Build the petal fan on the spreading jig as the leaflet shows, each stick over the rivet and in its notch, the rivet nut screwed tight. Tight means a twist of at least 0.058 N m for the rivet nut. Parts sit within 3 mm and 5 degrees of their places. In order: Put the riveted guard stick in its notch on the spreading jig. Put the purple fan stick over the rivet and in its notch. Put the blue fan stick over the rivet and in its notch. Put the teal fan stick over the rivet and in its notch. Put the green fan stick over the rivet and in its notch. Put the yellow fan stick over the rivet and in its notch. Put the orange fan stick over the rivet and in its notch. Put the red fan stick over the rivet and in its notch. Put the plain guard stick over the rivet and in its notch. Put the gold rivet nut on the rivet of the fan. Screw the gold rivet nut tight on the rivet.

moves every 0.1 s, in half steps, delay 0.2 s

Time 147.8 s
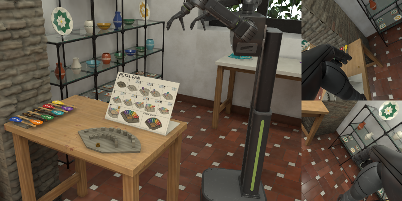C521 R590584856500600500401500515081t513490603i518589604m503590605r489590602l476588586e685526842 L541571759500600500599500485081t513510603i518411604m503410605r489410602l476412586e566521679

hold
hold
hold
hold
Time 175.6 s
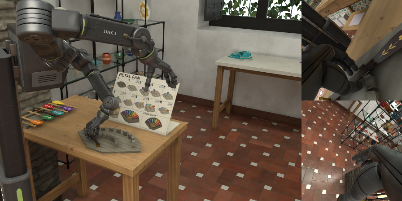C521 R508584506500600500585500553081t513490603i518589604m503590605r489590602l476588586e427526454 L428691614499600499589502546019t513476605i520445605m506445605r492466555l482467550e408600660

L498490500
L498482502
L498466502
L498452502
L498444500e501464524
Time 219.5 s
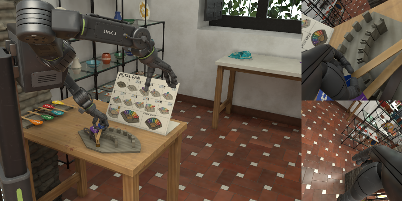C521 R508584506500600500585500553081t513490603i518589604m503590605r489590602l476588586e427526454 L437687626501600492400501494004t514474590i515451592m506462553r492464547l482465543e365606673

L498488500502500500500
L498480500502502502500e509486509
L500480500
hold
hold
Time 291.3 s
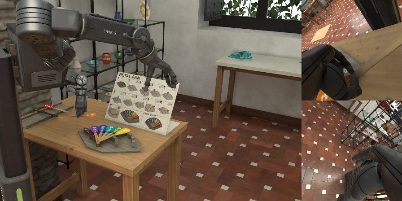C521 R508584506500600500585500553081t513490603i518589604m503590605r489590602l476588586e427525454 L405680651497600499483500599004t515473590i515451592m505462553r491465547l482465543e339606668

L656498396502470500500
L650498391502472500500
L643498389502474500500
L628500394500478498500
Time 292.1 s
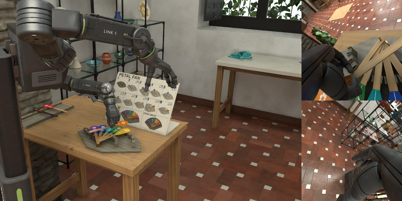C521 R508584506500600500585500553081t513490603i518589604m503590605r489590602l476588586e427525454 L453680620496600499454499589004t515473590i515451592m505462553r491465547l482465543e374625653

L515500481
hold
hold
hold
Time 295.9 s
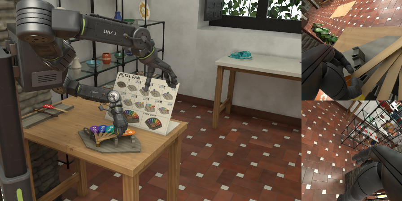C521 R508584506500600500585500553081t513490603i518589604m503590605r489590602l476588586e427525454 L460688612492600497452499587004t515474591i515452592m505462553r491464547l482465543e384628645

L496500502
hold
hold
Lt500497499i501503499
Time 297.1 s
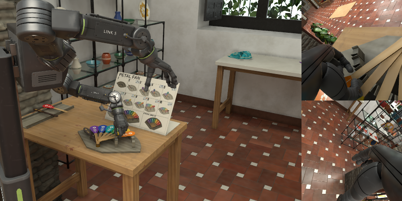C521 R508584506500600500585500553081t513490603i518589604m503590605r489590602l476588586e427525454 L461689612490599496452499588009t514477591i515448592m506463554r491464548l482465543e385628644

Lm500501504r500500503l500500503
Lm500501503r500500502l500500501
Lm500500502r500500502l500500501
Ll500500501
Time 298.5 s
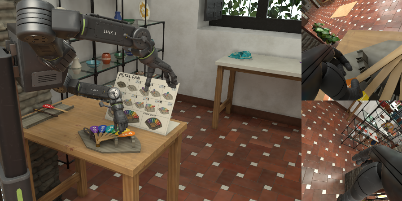C521 R508584506500600500585500553081t513490603i518589604m503590605r489590602l476588586e427525454 L460683613491599496449499586010t514477591i514445592m506463562r492466555l482467550e383627647

L460490639506434502500
L448494657508424502500
L438496666508418502500
L428498667508418500500
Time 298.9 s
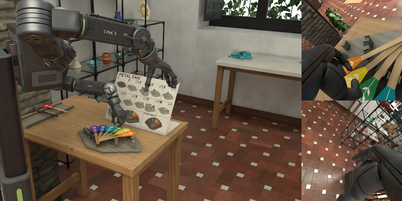C521 R508584506500600500585500553081t513490603i518589604m503590605r489590602l476588586e427526454 L457680629492600496429497571010t514477591i514445592m506463562r492466555l482467550e373625653

L420498663508418500500
L411498658508418500500
L403498650508420500500e405492488
L396498641508424498500e417514455
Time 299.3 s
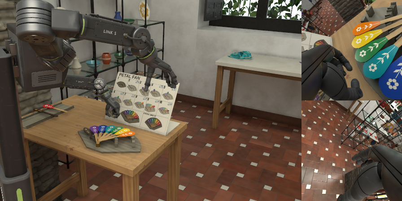C521 R508584506500600500585500553081t513490603i518589604m503590605r489590602l476588586e427526454 L447680655493600496406494533010t514477591i514445592m506463562r492466555l482467550e357622658

L392500629508428498500e433536424
L385502617508432500500e450544407
L378504608506436502500e468546402
L370504598506440502500e482546399
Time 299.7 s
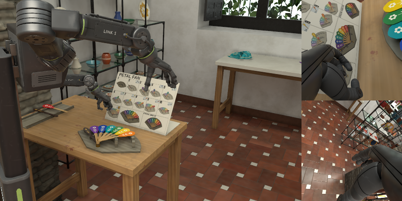C521 R508584506500600500585500553081t513490603i518589604m503590605r489590602l476588586e427526454 L433679678496600497400495491010t514477591i514445592m506463562r492466555l482467550e343622654

L359504591504440502500e483534413
L351504583504442502500e483526423
L340504578504444500500e478514437
L334508570504446500500
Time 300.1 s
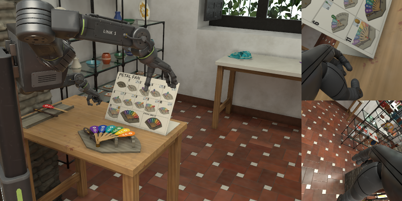C521 R508584506500600500585500553081t513490603i518589604m503590605r489590602l476588586e427526454 L414679695497600498409497458010t514477591i514445592m506463562r492466555l482467550e338629639

L327514561504450500500
L325524551502454500500
L322534543502458500500
L330540534502462500500
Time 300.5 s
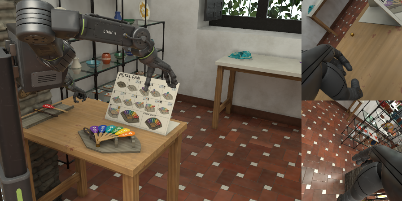C521 R508584506500600500585500553081t513490603i518589604m503590605r489590602l476588586e427526454 L389680708499600499426498433010t514477591i514445592m506463562r492466555l482467550e334630631

L345544525502468500500e463484486
L371542516502474500500
L400536508500482500500
L432526504500488500500
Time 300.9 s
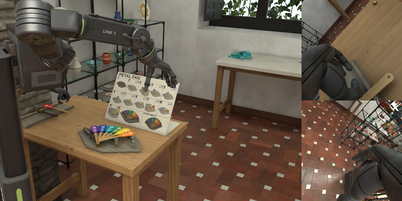C521 R508584506500600500585500553081t513490603i518589604m503590605r489590602l476588586e427526454 L363685715500600499442500419010t514477591i514445592m506463562r492466555l482467550e327628628

L460514500
hold
hold
hold
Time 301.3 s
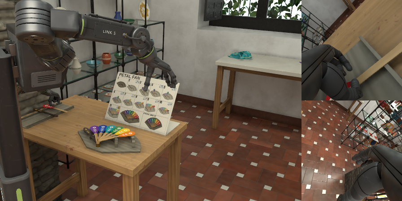C521 R507584506500600500585500553081t513490603i518589604m503590605r489590602l476588586e427526454 L349690716501600500448500414010t514477591i514445592m506463562r492466555l482467550e324626627

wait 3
L502500500
L504502500
hold
hold
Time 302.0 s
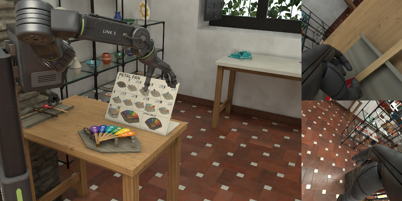C521 R508584506500600500585500553081t513490603i518589604m503590605r489590602l476588586e427526454 L349690716500600500449500414010t514477591i514445592m506463562r492466555l482467550e324626627

L500500500
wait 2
L496506504
L494514506
L496524508
L498528504
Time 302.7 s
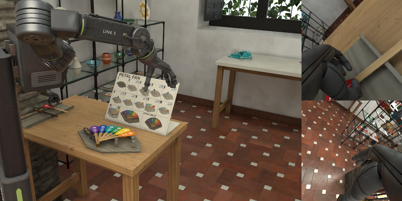C521 R508584506500600500585500553081t513490603i518589604m503590605r489590602l476588586e427526454 L349690716500600500449500414010t514477591i514445592m506463562r492466555l482467550e324626627

L500522502
L500516500
hold
hold
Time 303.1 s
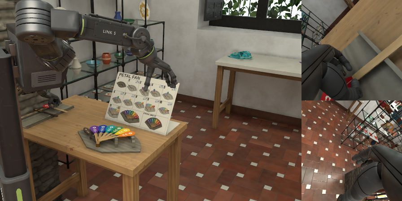C521 R508584506500600500585500553081t513490603i518589604m503590605r489590602l476588586e427526454 L349694717500600500449500414010t514477591i514445592m506463562r492466555l482467550e326627629

hold
hold
L498500500500500498500t500495500i501506500
hold
Li501506500
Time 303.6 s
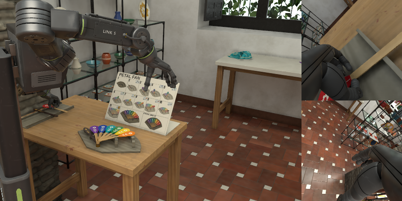C521 R508584506500600500585500553081t513490603i518589604m503590605r489590602l476588586e427526454 L349695717500600500449500414010t514476591i514445592m506463562r492466555l482467550e326627629

L500500500i500506500
Lt500501499i500502498
Lt501498498i501504497m500500498r500500498l500500498
Li501503497m500500497
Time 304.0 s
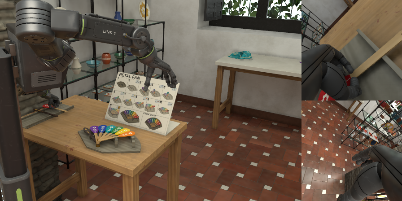C521 R508584506500600500585500553081t513490603i518589604m503590605r489590602l476588586e427526454 L349695717501600500449500414003t514473591i515451593m506463562r492466555l482467550e326627629

Lt501495498i501504499r500500497l500500498
Lt500494498i500505499m500500497l500500498
Lr500500498
Li501505498m500500497r500500498l501499498
hold
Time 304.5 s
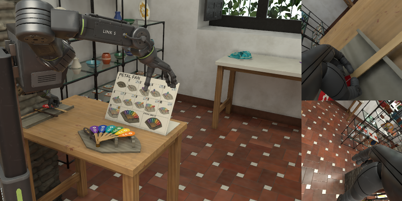C521 R507584506500600500585500553081t513490603i518589604m503590605r489590602l476588586e427526454 L349695717501600500449500414004t515474590i515452592m506463559r492466552l482467547e326627629

L500500500m500500497r500500498l500499498
L500496500
L500490500m500500498r500500498l500500498
L500476500
L500462500500502500500
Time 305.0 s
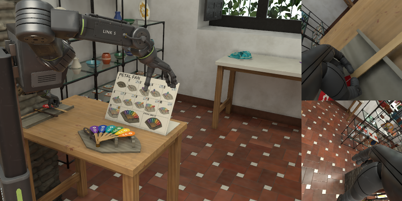C521 R507584506500600500585500553081t513490603i518589604m503590605r489590602l476588586e427526454 L349695717501600500449500414004t515474591i516452592m506463555r492466550l482466544e326627629

L508448494500510500500m500499499r500499499l500499499
L515440485500520500500
L528440472500534500500
L540448460500546500500
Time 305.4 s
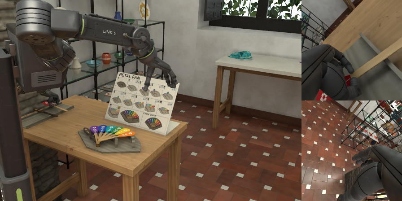C521 R508584506500600500585500553081t513490603i518589604m503590605r489590602l476588586e427526454 L349690717501600500448500415004t514474591i516451592m506463553r492466548l482466543e324626628

L557462444500562500500t501494497r500499499
L572474431500578500500
L587486419500592500500
L599492408500600500500
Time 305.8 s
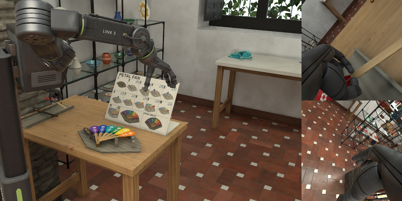C521 R507584506500600500585500553081t513490603i518589604m503590605r489590602l476588586e427526454 L354682711500600500431500428004t514474591i516451592m506462553r492465547l482465543e319623626

L608498397498606500500
L617500387498610500500
L625500378498612500500
L631500374498612500500
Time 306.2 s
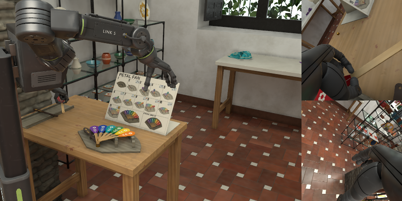C521 R507584506500600500585500553081t513490603i518589604m503590605r489590602l476588586e427526454 L369680698499600501404499471004t514473590i516451592m506462553r492464547l482465542e316620628

L635498374498606500500e533494574
L634498372496600500500e544486594
L632498372496592500500e560490597
L630500370496586500500e580498593
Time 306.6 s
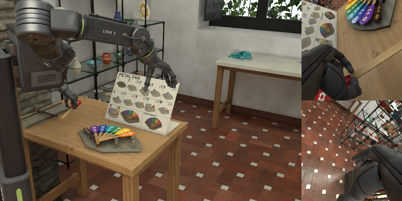C521 R508584506500600500585500553081t513490603i518589604m503590605r489590602l476588586e427526454 L389680678498600502405498531004t515473590i516451592m506462553r492464547l482465542e319619636

L630500372496578500500e601506584
L630498372496570500500e619510575
L630498372498562500500e636514560
L630498372498556500500e647516545
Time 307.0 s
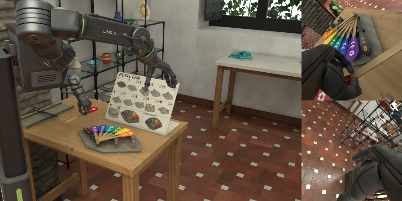C521 R508584506500600500585500553081t513490603i518589604m503590605r489590602l476588586e427526454 L410680658498600501430498571004t515473590i516451592m506462553r492464547l482465542e330619650

L631498374498550500500e658516528
L631498374498542500500e665512514
L633498374498534500500e668510492
L631496376500528500500e667502480
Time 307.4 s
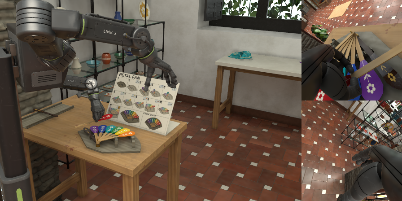C521 R508584506500600500585500553081t513490603i518589604m503590605r489590602l476588586e427526454 L430680637497600501456498590004t515473590i516451592m506462553r492464547l482465542e352621658

L619496387500520500500e650500465
L602496402500514500500
L579496421
L560494440
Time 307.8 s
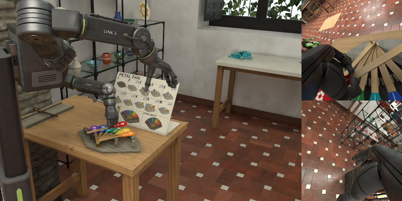C521 R508584506500600500585500553081t513490603i518589604m503590605r489590602l476588586e427526454 L451680617496600501473498596004t515473590i516451592m506462553r492464547l482465542e378622656

L536496464
hold
hold
hold
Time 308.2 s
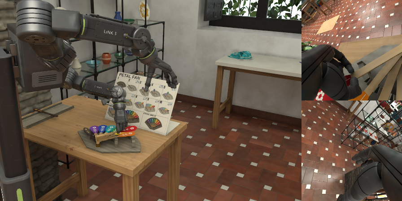C521 R508584506500600500585500553081t513490603i518589604m503590605r489590602l476588586e427526454 L462680606496600501476498597004t515473590i516451592m506462553r492464547l482465542e391623649

hold
hold
Lt501495498i500506496
hold
L496498502
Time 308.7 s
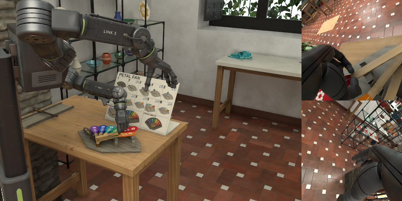C521 R508584506500600500585500553081t513490603i518589604m503590605r489590602l476588586e427526454 L463680605496600501476498597004t515473590i516451592m506462553r492464547l482465542e392623648

hold
hold
L496498500
hold
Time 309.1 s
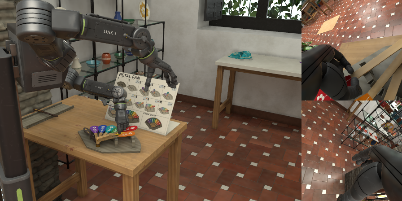C521 R508584506500600500585500553081t513490603i518589604m503590605r489590602l476588586e427526454 L463680606496600501476498597004t515474591i515452592m506462553r492464547l482465542e392623648

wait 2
L498504500504504508500e522490501
L500510500507508516500e540480500
L500514500509508515500e542480497
L500516502
